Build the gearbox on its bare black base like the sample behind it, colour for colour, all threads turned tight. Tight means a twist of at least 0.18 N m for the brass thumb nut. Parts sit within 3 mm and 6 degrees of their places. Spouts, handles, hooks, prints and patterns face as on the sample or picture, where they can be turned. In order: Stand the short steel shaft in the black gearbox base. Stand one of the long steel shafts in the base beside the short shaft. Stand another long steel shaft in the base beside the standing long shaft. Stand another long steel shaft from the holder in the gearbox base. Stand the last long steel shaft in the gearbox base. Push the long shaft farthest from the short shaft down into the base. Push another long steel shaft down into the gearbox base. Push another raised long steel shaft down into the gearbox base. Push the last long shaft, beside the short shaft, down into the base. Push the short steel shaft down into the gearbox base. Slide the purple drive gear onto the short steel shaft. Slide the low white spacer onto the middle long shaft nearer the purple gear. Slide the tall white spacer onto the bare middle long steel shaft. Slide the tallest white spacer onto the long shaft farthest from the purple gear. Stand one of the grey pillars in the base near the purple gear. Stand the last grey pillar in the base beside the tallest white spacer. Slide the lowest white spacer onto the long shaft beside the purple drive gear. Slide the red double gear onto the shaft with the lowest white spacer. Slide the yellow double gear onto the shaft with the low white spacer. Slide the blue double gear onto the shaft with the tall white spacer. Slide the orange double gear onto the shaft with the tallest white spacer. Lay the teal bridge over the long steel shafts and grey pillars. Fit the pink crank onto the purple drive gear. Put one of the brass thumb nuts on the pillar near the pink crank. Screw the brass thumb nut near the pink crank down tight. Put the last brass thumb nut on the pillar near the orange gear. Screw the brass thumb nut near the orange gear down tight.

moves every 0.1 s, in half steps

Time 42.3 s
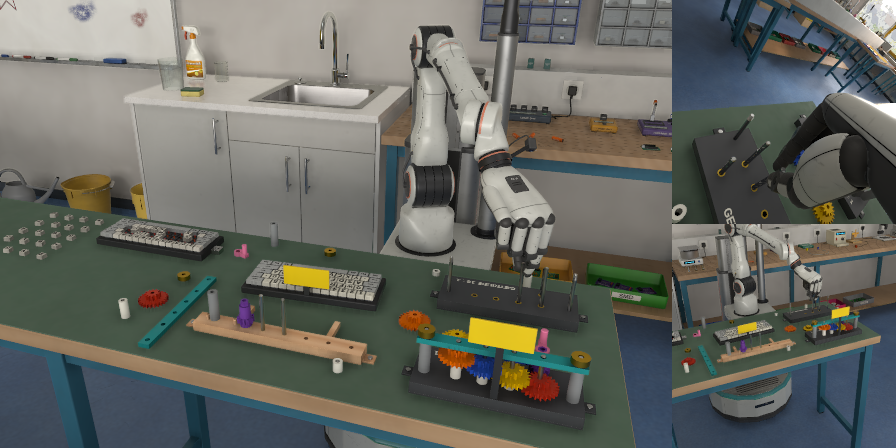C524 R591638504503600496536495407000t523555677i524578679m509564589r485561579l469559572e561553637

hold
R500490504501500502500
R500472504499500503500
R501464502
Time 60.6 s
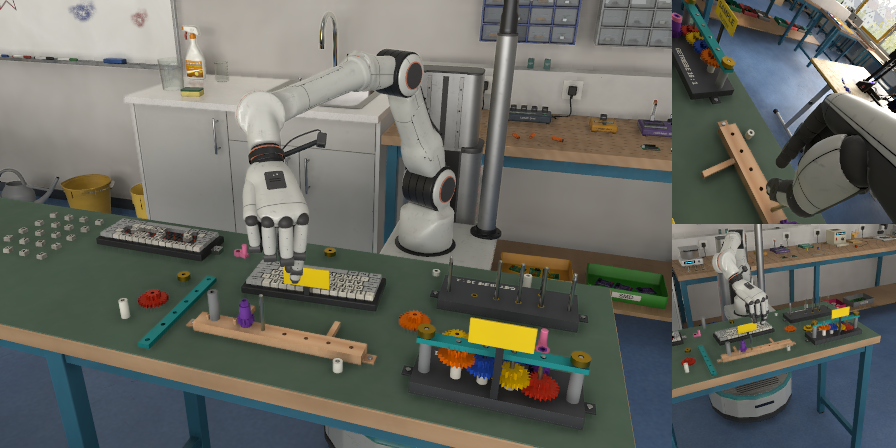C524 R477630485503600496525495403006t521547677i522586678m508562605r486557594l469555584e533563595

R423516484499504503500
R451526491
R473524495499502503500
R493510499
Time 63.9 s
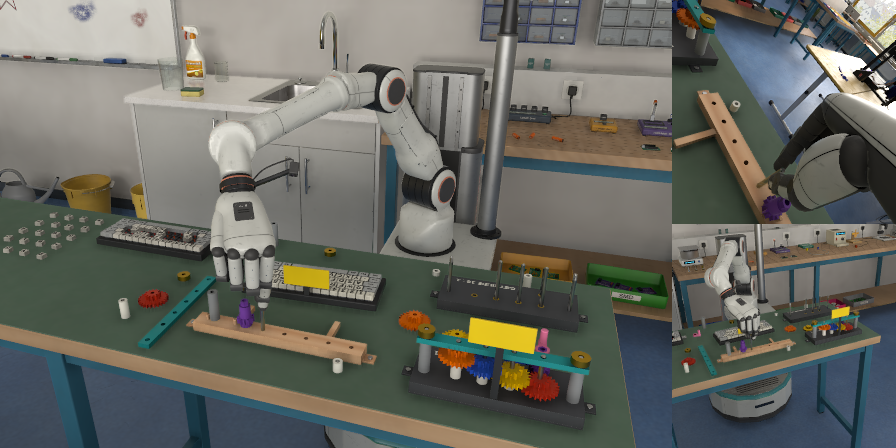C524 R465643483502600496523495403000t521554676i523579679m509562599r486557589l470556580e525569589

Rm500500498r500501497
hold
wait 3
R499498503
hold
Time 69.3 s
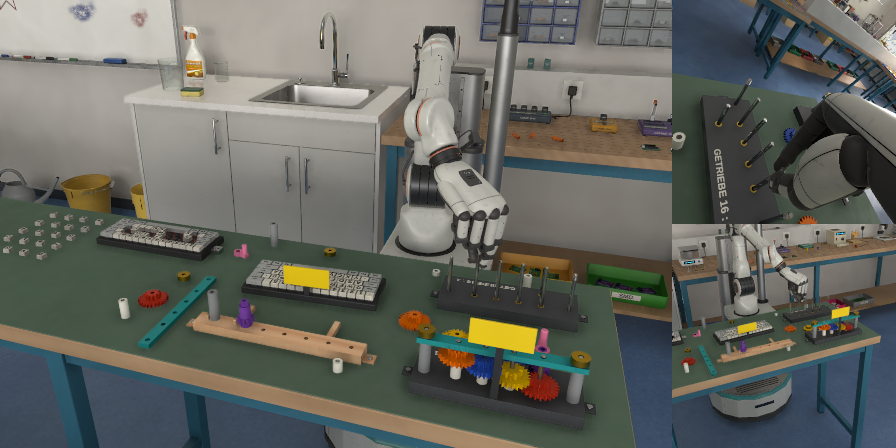C524 R571637511504600496552495415000t521555676i523578678m509564590r485561579l468560572e565553639

R498512501
R498510501
hold
hold
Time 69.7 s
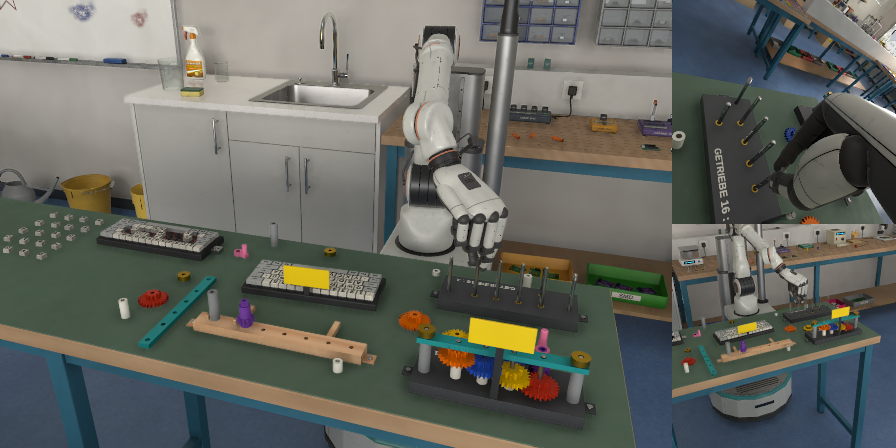C524 R571639511505600496552494415000t521554676i523578678m509564590r485561579l468560572e565553639

Rt501507498i501492497
Rt500500501i500499500
Rt500499500i500501500
Rt500499500i500502500
Rt501498499i500502500
Rt500498500i499503500
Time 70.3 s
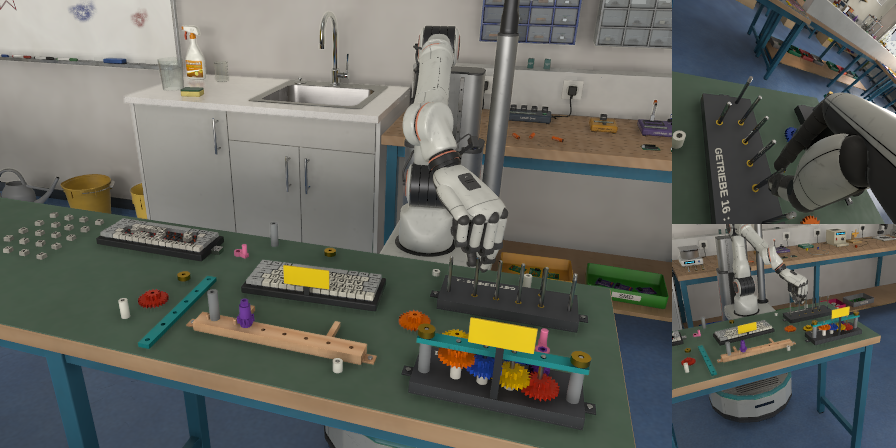C524 R571639511505600496552494415000t521552676i523580678m509564590r485561579l468560572e565553639

Rt501494500i499506500m500498504r500498505l501497503
Rt500496500m500499505l500498504
Rm500499510r500498509l501498508
Ri500501500m500500507r500499507l501499505
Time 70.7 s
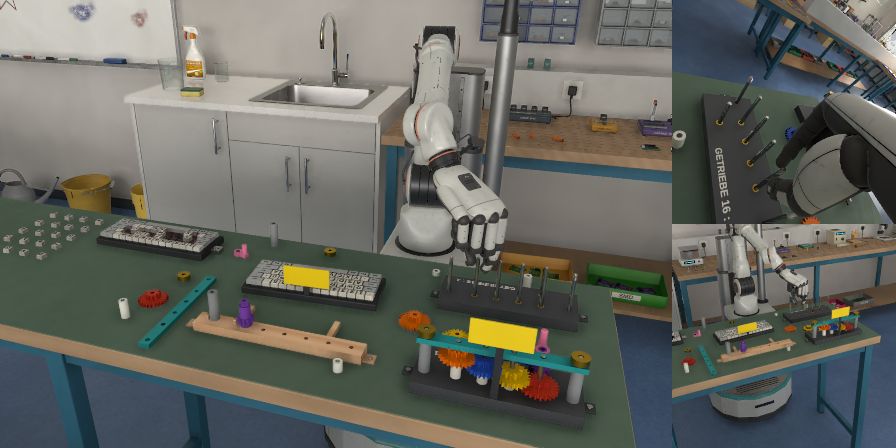C524 R571639511505600496552494415005t521548676i522586678m509562598r485558588l469557579e565553639

Rm499501505r500500505
Rm500500503r500500503l501500502
R498488501m500500503r500500503l501500502
R498468501m500500503l501500502
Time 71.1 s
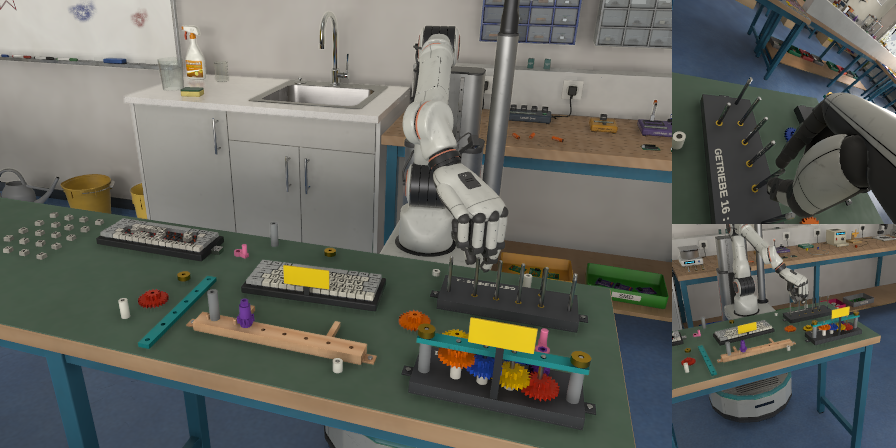C524 R571638511505600496552494415005t521548676i522586678m509563603r486558592l470556582e565553639

R498452501m500500503r500499502l500500502
R501448502
R501462502m500499501l501499502
R498482501l501499501
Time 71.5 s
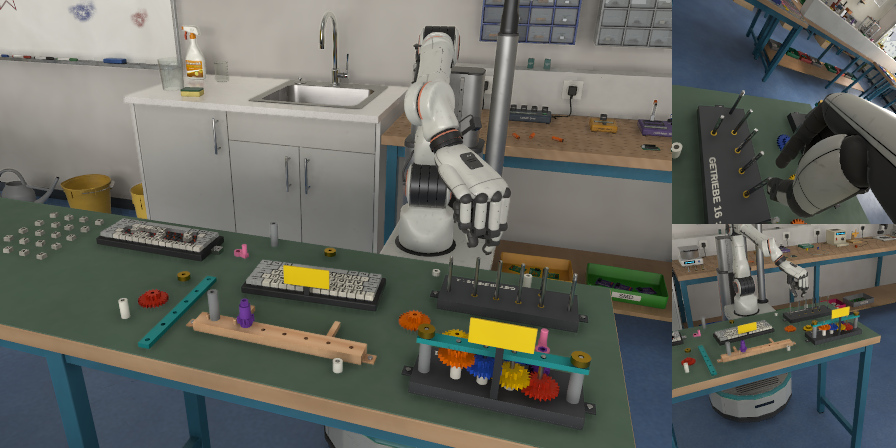C524 R571628511504600495552494415005t521548676i522586678m509562605r486557594l470556585e566553641

hold
hold
hold
Rt506502501i499504501m500500502
Rt539518495i498535502m499503524r500499507l500500502
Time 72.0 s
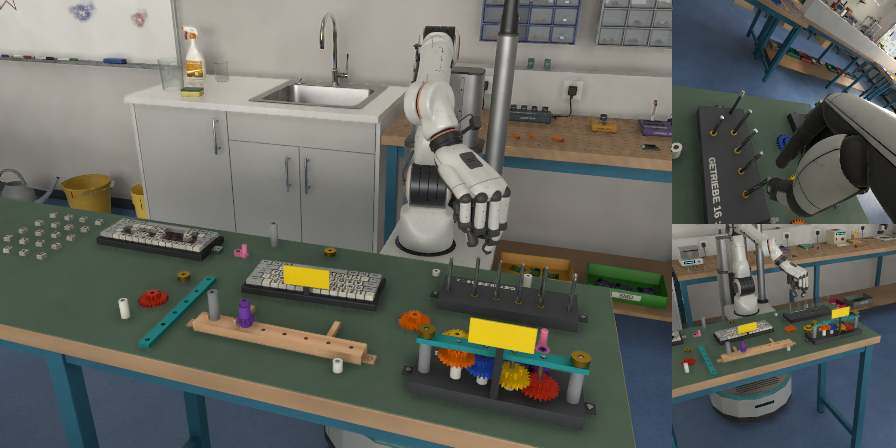C524 R571629511505600496552494415005t522548677i522587679m509562606r486557594l470555585e566553641

Rt564542478i502575490m496538563r498513549l500500520
Rt561564455i508594469m492611561r492573576l488531557
Rt526572442i514573463m493647507r490636540l475592551
Rt492559449i513538473m502609471r493621496l469612510
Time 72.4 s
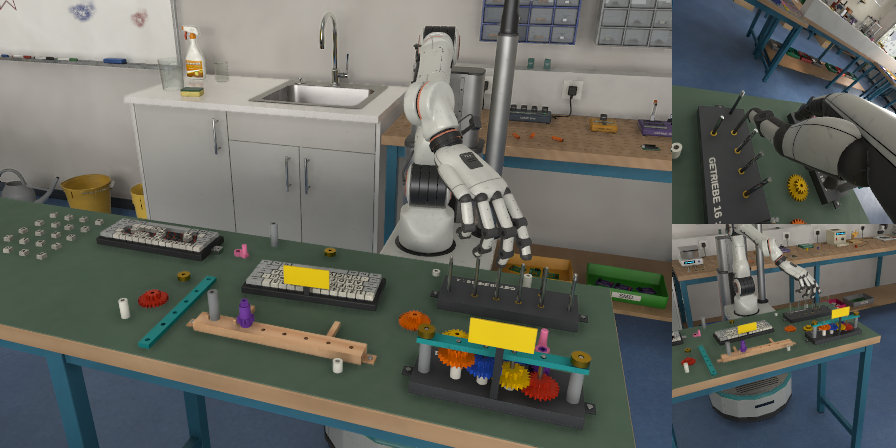C524 R571629511505600496552494415044t598615632i529687653m501672675r478635673l457593646e566553641

Rt484531474i508515486l482576480
Rt490508496i502500500m504507494l496525483
Rt499488511i492469525m500470522r500490507l500502498
Rt492469518i487422541m499402530r503435524l505470518
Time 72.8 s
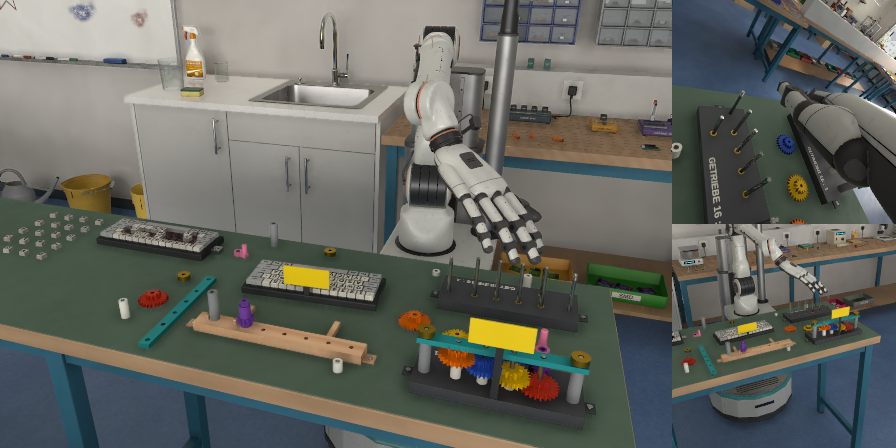C524 R571629511505600496552494415036t582642612i534691650m506708655r476693650l440667627e566553641

Rt477451515i489388530m502361483r508378494l517419515
Rt459440500i496408509m504392439r509385440l526396470
Rt462452491i500453497m506452435r505438431l520427444
R500498500t476471490m502491468r502487456l512477451
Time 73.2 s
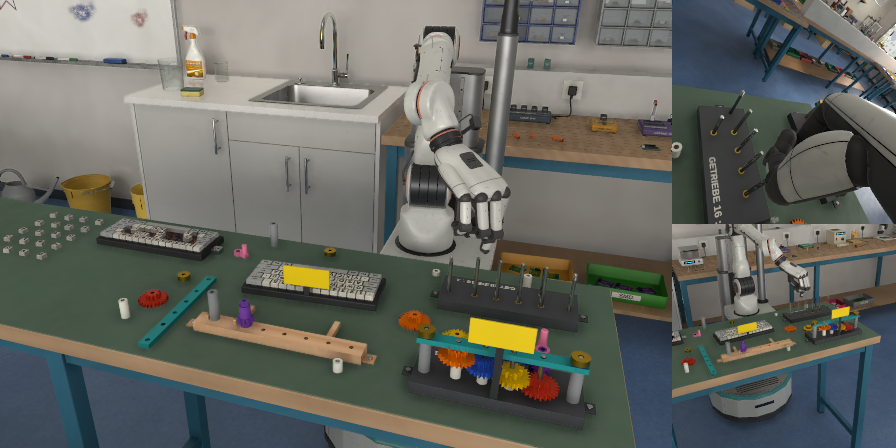C524 R571629511504600496552494415000t543576621i523576679m509564616r485558609l465557607e566553641

Rt491489494i500497499m500498490l503498479
Rt495497496i500499500r500500494l501500492
R498496501497498499500t496497498i501493498r500500497l501500496
R497492504492492497500t497497499
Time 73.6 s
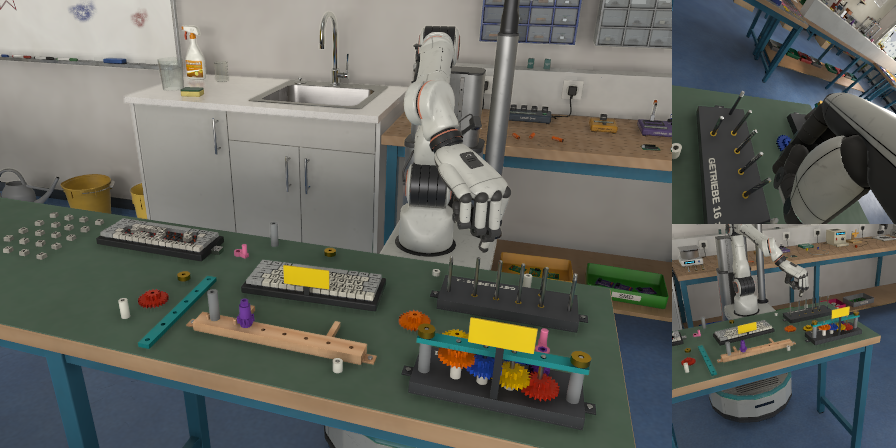C524 R571628511505600495552494415000t532565614i523574679m509562606r486557595l468555586e566553641

R496492504486486494500
R496498504482482491500
R495504503482482491500
R495512503482484491500
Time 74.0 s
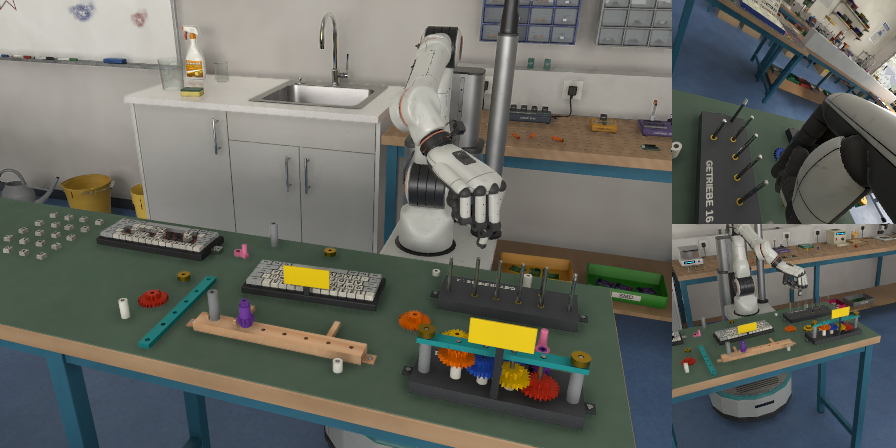C524 R571628511510598485561482423000t530563614i524568677m509562606r486557594l469555585e567554642

R495512503488488493500
hold
R498500501499498498500
hold
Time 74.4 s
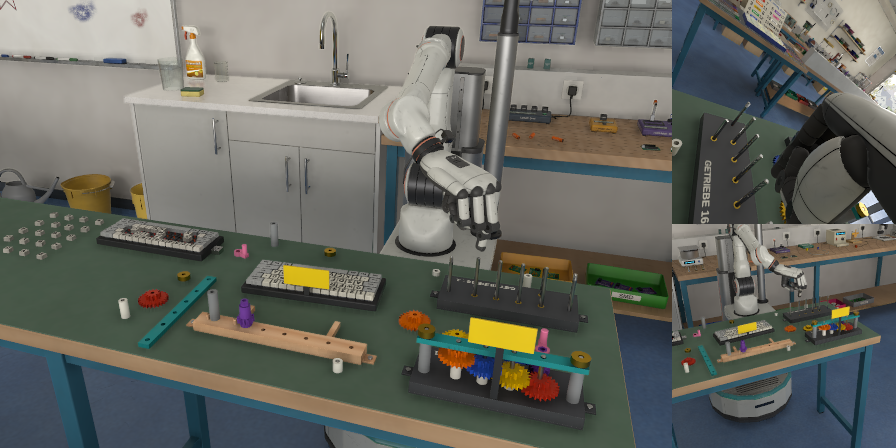C524 R570629511516596478565473429000t530563614i524568677m509562606r486557594l469555585e568553641

hold
hold
R500514500
R498526501503500501500
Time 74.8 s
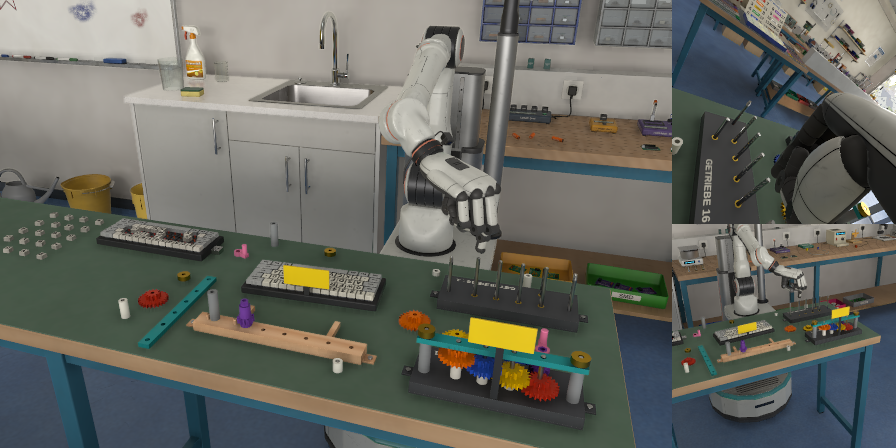C524 R570631511516596479565474429000t530563614i524568677m509562606r486557594l469555585e568553640

R498528501
R498524501
R498522501i500499500
R498524501
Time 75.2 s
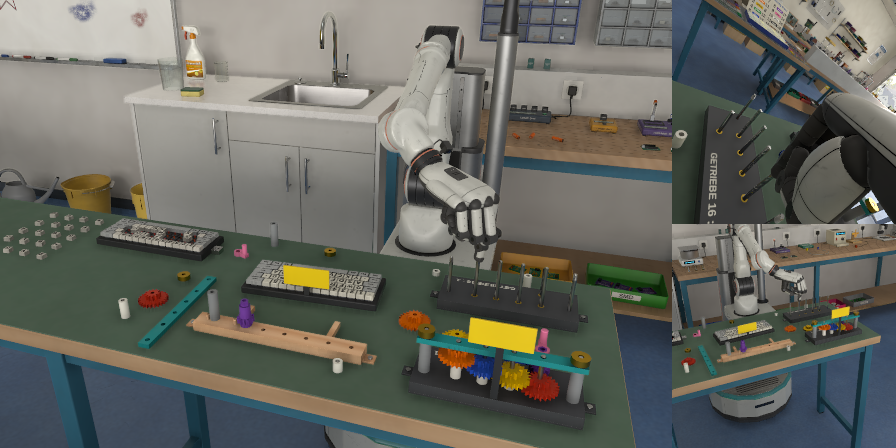C524 R570636511516597479565474429000t530563614i525567677m509562606r486557594l469555585e567553639

R500526500
R501526502i500502501
R498526501
R496528502
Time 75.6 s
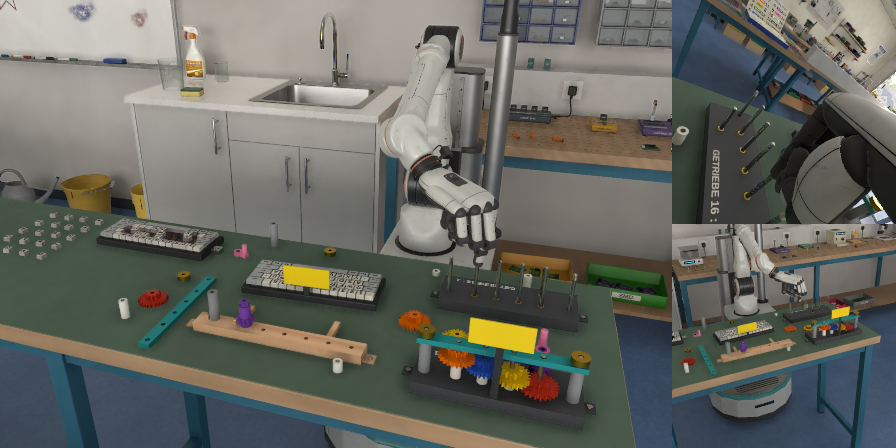C524 R570638511516596479565474429000t530562614i525566676m509562606r486557594l469555585e567553638

R496536502i499503501
R496542502i499502501
Ri499503501
Ri499504501
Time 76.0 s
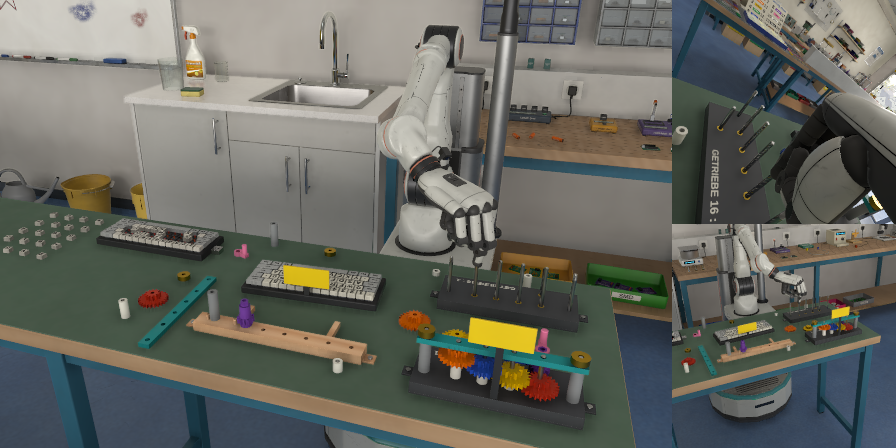C524 R570638511517596478565473429000t530562614i525566676m509562606r486557594l469555585e567553637

R499532503
R501522502i499503501
R501514502
R501506502
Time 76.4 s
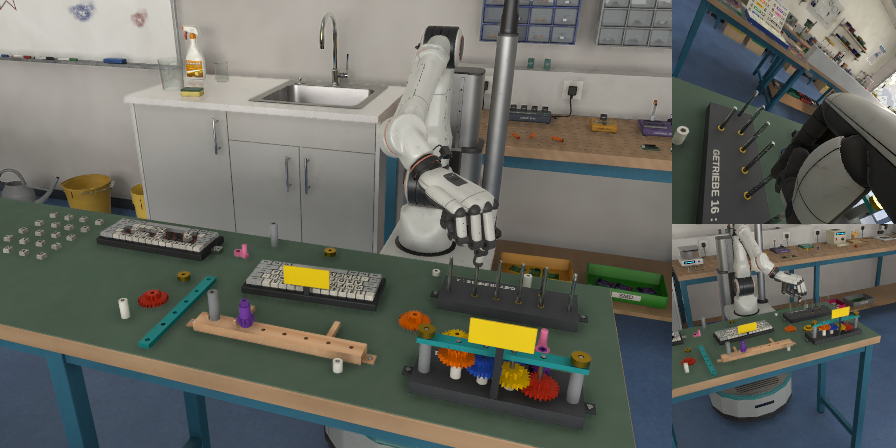C524 R570638511516597479565474429000t530562614i525567677m509562606r486557594l469555585e567553638

R501506502
Ri500502501
hold
Ri499503501
R501504502
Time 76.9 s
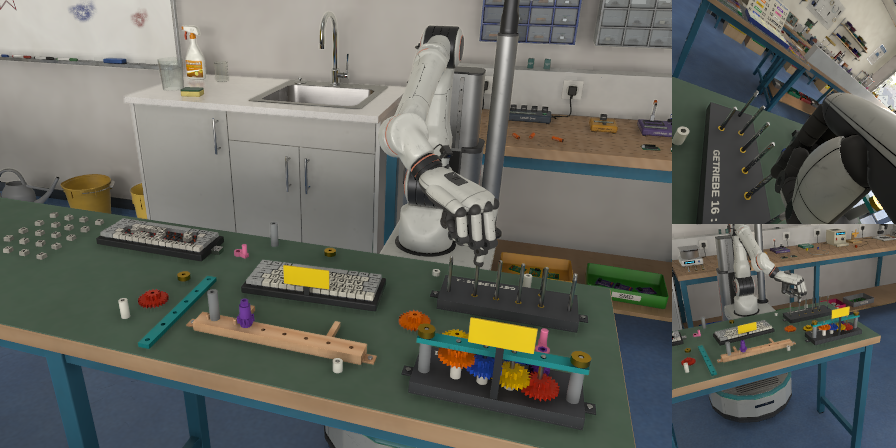C524 R570638511516597479565474429000t530562614i525568677m509562606r486557594l469555585e567553638

R503494501
R508480498
R525464492
R540454487i500498499
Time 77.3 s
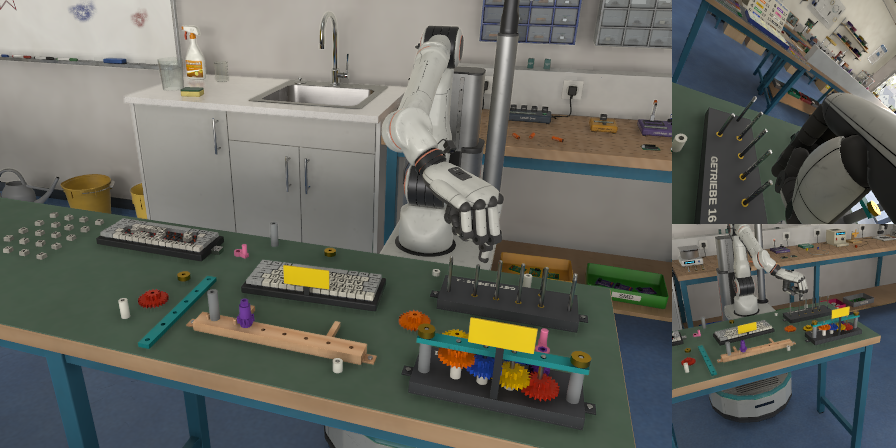C524 R573634510516597480565475429000t530562614i524570678m509562606r486557594l469555585e567553639

R542466486497500499500
R537484489
R520496495i500499500
R506498499i500498500
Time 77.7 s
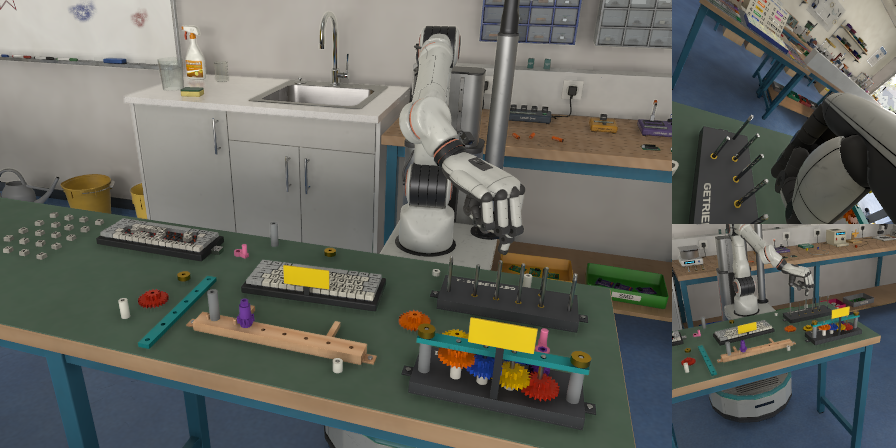C524 R581629508515597479565474429000t530562614i524568677m509562606r486557594l469555585e566553641

Ri500499500
hold
R498502501i500501500
R497514504
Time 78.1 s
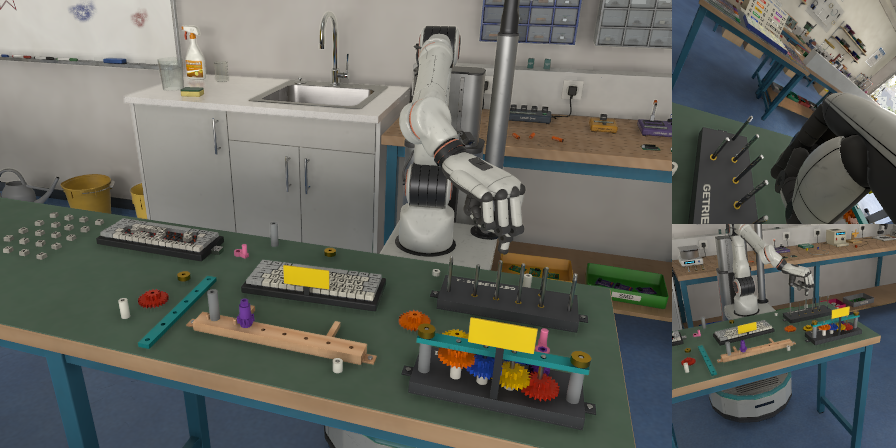C524 R581629508516596479565474429000t530562614i525566676m509562606r486557594l469555585e566553641

R496526504
R496528502
R498524501i499502501
R498522501
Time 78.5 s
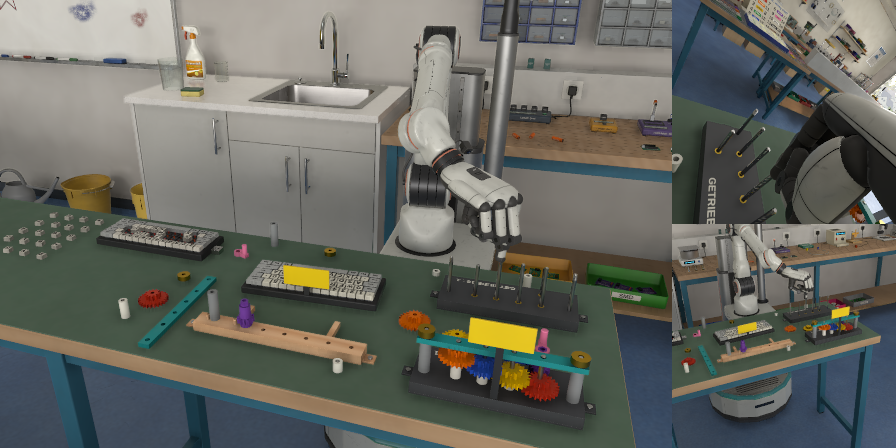C524 R580635508516596479565473429000t530562614i525565676m509562606r486557594l469555585e566553639

R499522498i499503501
R499524498i499503501
R500524500
R500524500
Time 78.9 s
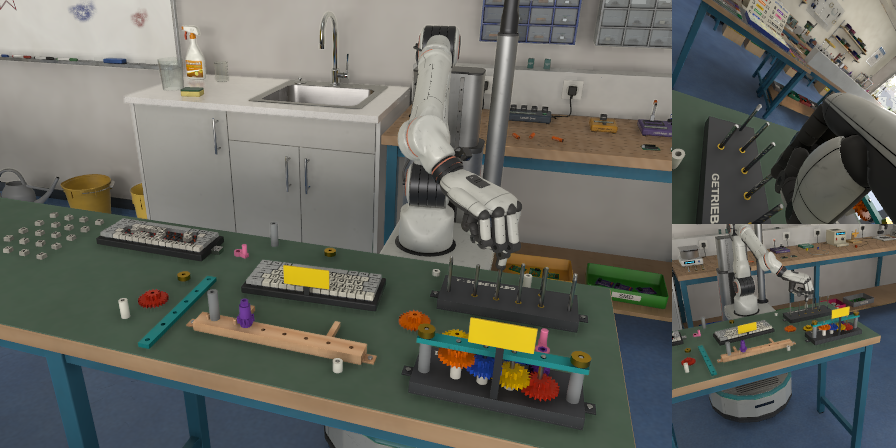C524 R581638508516596478565473429000t530562614i524567677m509562606r486557594l469555585e565553638

R497528499
R496536500i500503501
R496542500
Ri499504501
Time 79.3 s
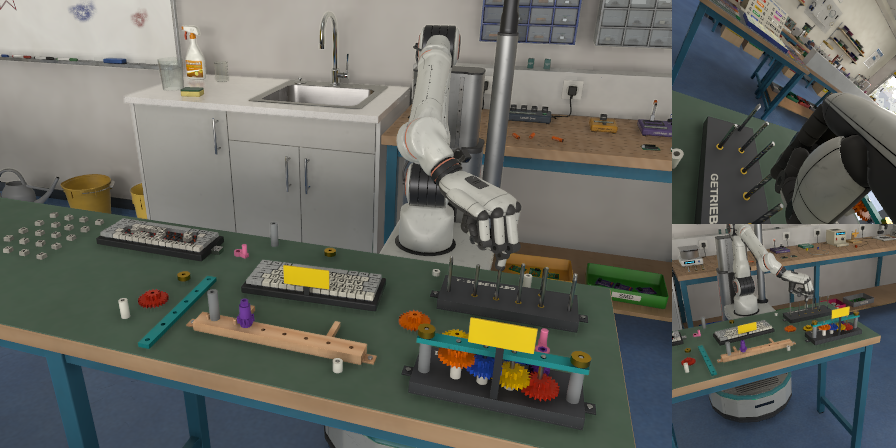C524 R580638507517596477565472429000t530562614i525566676m509562606r486557594l469555585e565553637

R498542501504500503500
R499532503i499505502
R501522502
R503514501i499506502
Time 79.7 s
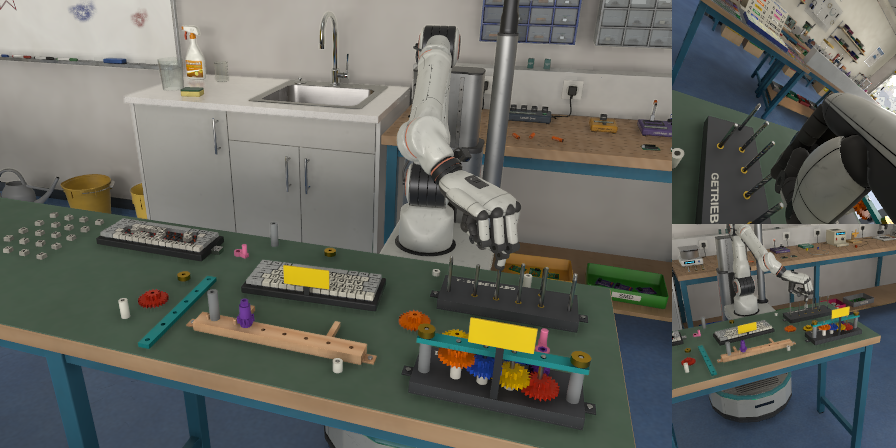C524 R580638508516596478565473429000t530562614i525567676m509562606r486557594l469555585e565553638

R503506501i499503501
R501506502
Ri499504501
Ri499504501
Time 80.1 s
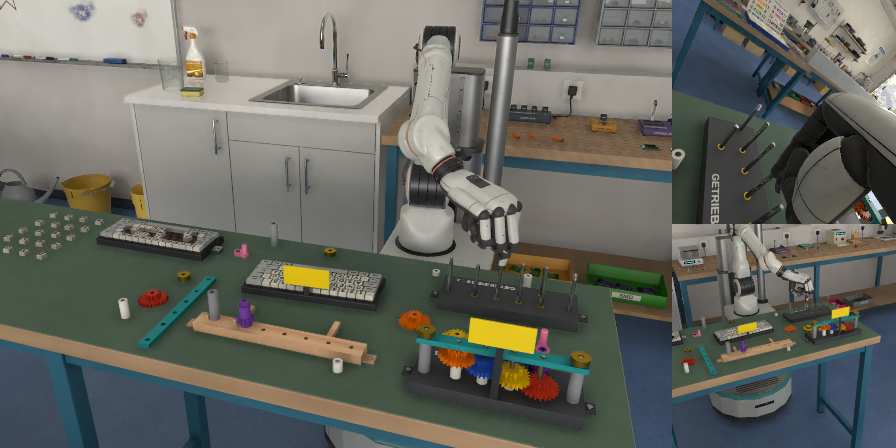C524 R580638508516596479565473429000t530562614i524568677m509562606r486557594l469555585e565553638

Ri499503501
R500504500i499505502
R503494501i499504501
R508480498i500502501
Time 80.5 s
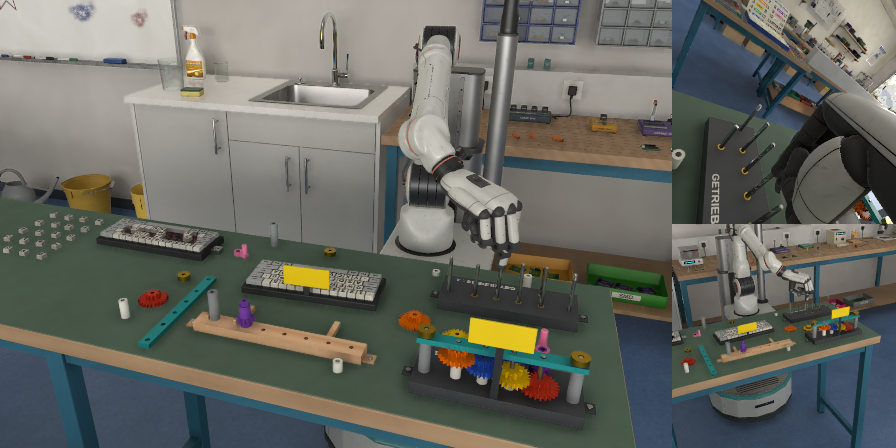C524 R581637508516596479565474429000t530562614i524570677m509562606r486557594l469555585e565553638

R525464492i500501500
R540454487i500499500
R544466485i500498499
R539484488
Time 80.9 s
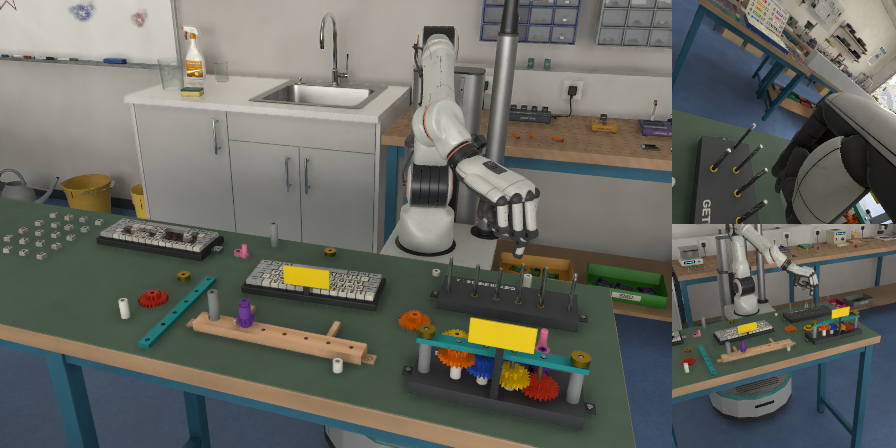C524 R588630505515597479565474429000t530562614i524569677m509562606r486557594l469555585e564553639

R521496494i500499500
Ri500498500
Ri500499500
hold
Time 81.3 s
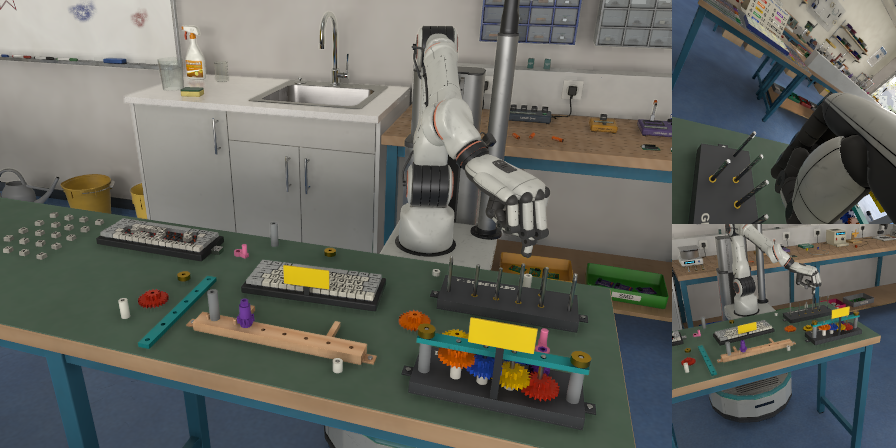C524 R591629504516597479565474429000t530562614i525567676m509562606r486557594l469555585e564553639

R498502501
R496512502
R496524504
R496528502
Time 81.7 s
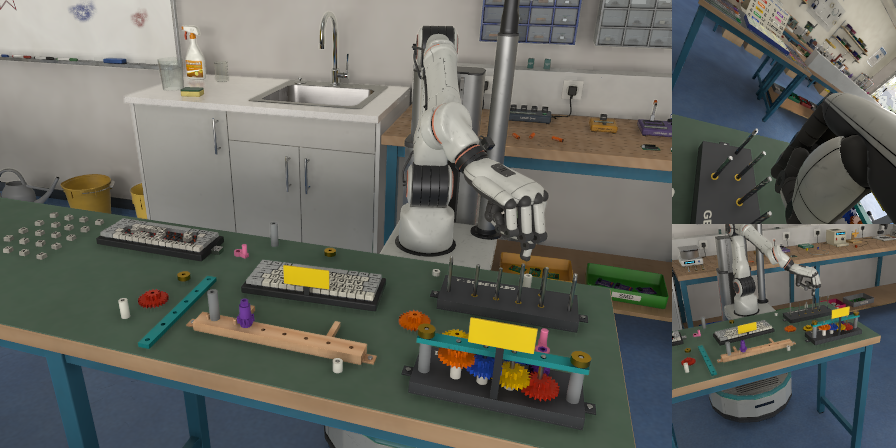C524 R591632505516596479565474429000t530562614i524568677m509562606r486557594l469555585e564553639

R497526499
R499522498
R498524501
R501524502
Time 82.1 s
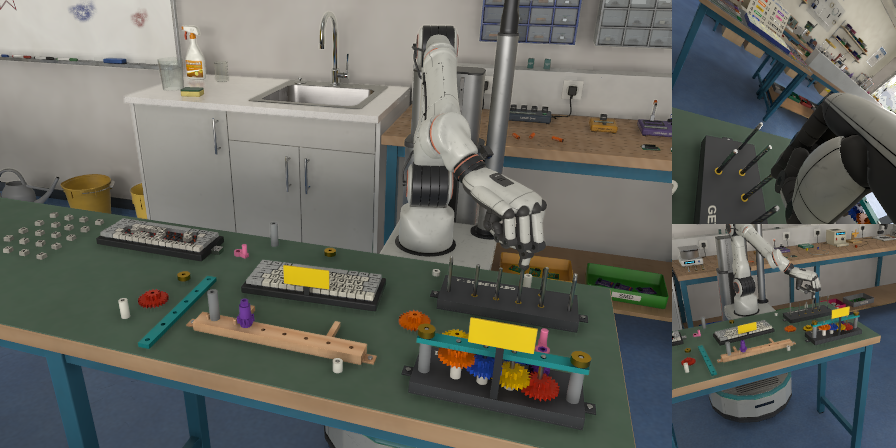C524 R591636504516596479565473429000t530562614i524568677m509562606r486557594l469555585e564553637

R501524502i500501500
R500526500
R497528499
R496536500
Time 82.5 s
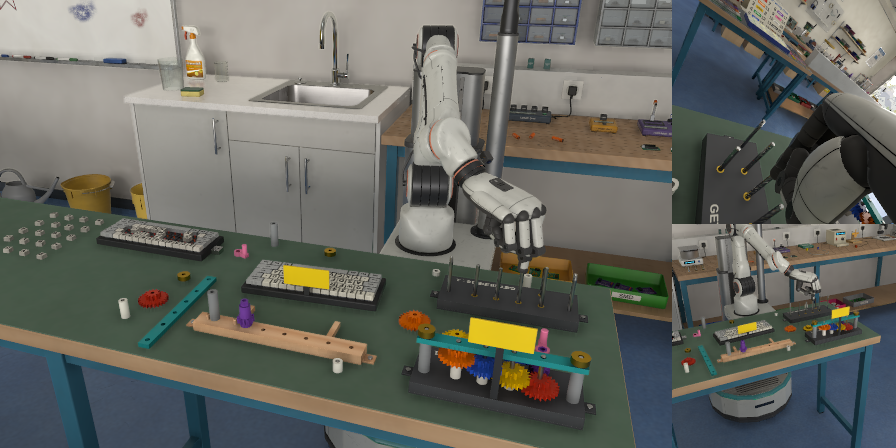C524 R591638504516596478565473429000t530562614i525565676m509562606r486557594l469555585e563552636

R496542502
R496542502
hold
R499532503i499505502
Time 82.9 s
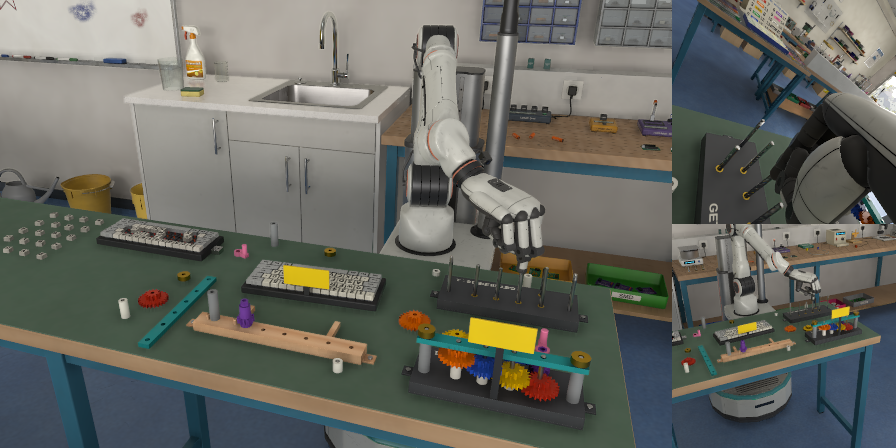C524 R590638504517596478564472429000t530562614i525564676m509562606r486557594l469555585e564552636

R502522504
R502514504i499506502
R501508502i499506502
R501506502
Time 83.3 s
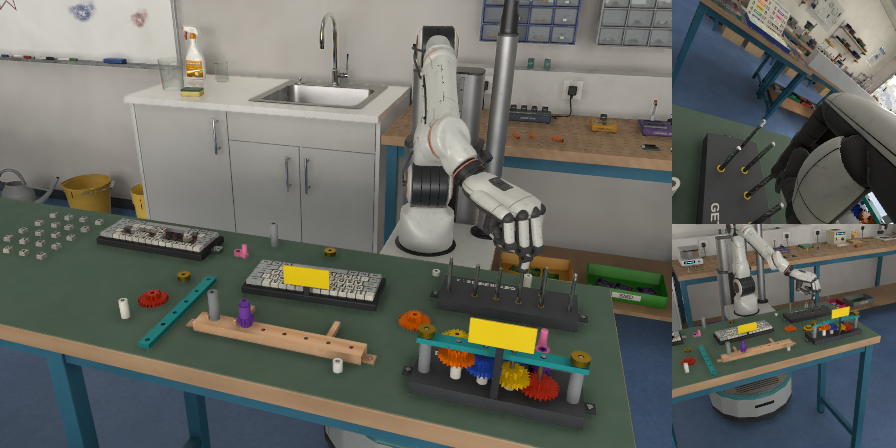C524 R591638504516596479565473429000t530562614i524569677m509562606r486557594l469555585e564553636

hold
hold
R502494499
R508480498
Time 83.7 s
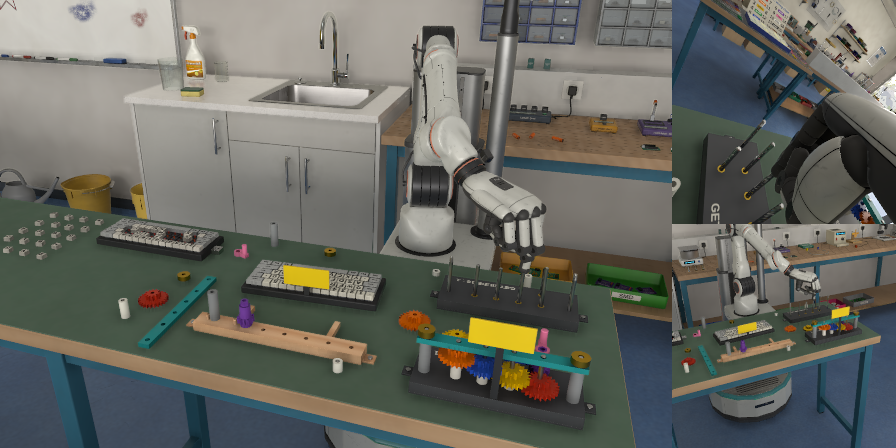C524 R591637504516596479565474429000t530562614i524570678m509562606r486557594l469555585e563553637

R527464491i500501500
R540454487i500497499
R542466486
R537484489
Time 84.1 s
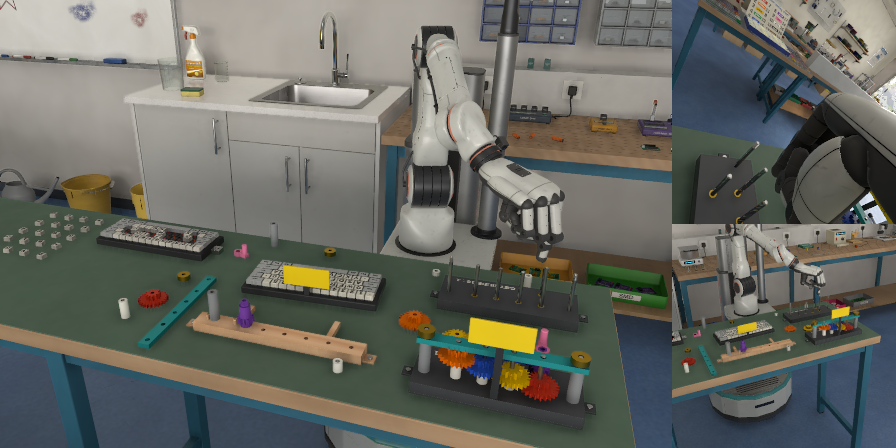C524 R598630502515597479565474429000t530562614i524569677m509562606r486557594l469555585e562553636

R521496494i500499500
R506496499
hold
hold
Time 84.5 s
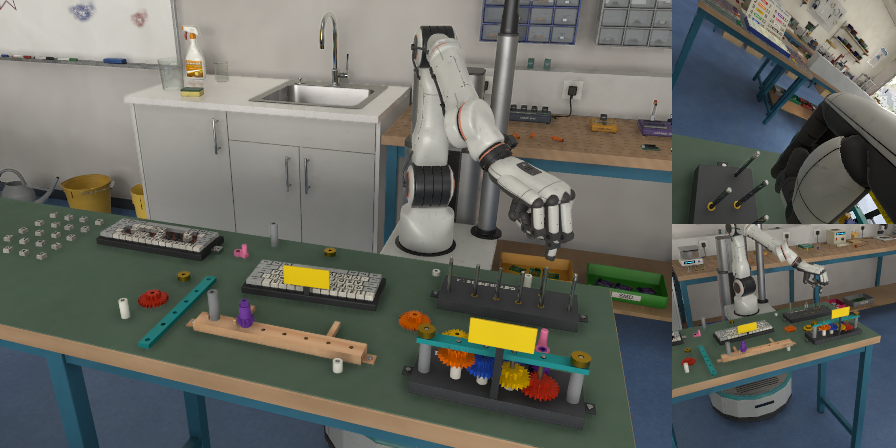C524 R601629501515597479565474429000t530562614i525567677m509562606r486557594l469555585e562552636

hold
hold
R496514502
R496526504
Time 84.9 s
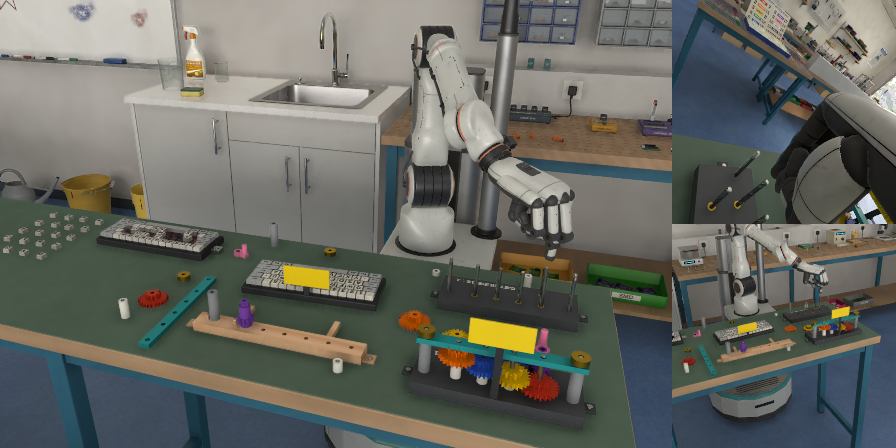C524 R601630501516596479565474429000t530562614i525567676m509562606r486557594l469555585e562552636

R496530502
R496526502
R497522499
R500522500
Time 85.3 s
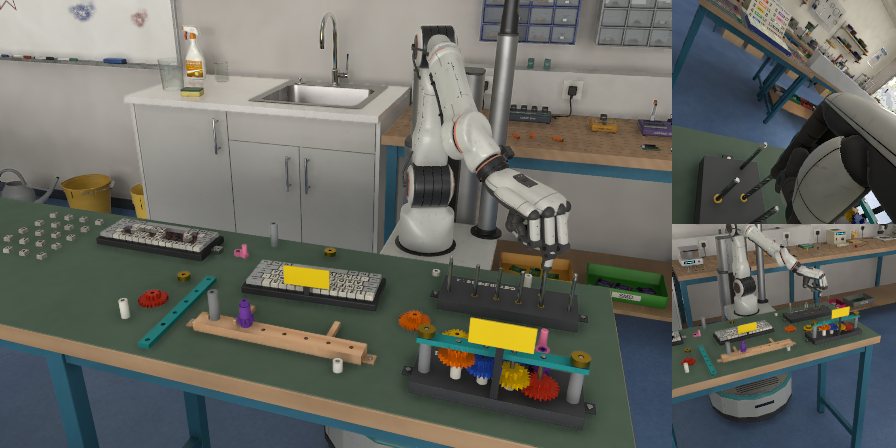C524 R601636501516596479565473429000t530562614i525567676m509562606r486557594l469555585e562552634

R500524500
R500526500
R500526500i500503501
R498528501
